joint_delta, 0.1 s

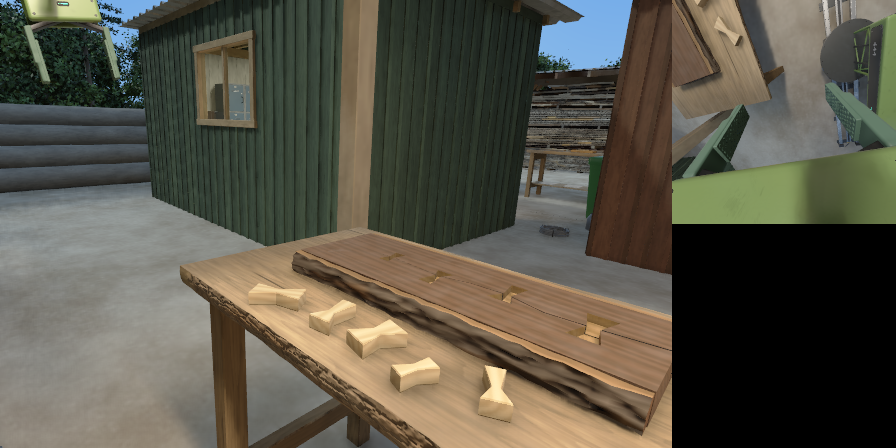R joints 3 -5 147 -16 31 -79, 401 -53 1318, 14 -15 -98, -99 1 -14, 104. Torso joints 816. Base. Camera 243 -965 1245, 64 73 -25, 76 -65 3

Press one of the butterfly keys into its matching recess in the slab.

R502501500502500497500 B501477458
